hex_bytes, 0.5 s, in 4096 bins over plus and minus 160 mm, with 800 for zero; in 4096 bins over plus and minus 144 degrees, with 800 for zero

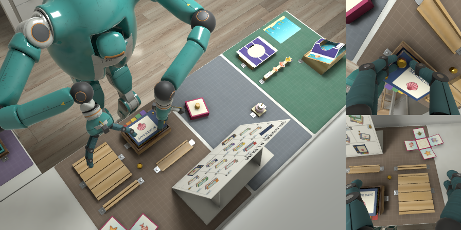R -145 1022 434, 39 77 -50, -77 -3 -64, 126, tips 0 -93 133, 12 92 135, -12 91 135. L 27 1138 615, 0 100 1, -19 1 -98, 26, tips 0 22 146, 12 -21 147, -12 -21 147. Base. Camera 2016, 5 87 50, 100 -6 0

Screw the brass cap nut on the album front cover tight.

80080080080080080000080080080080080080080080080081D7F08038007FE4A9CBE800800800800800800800800800800800800
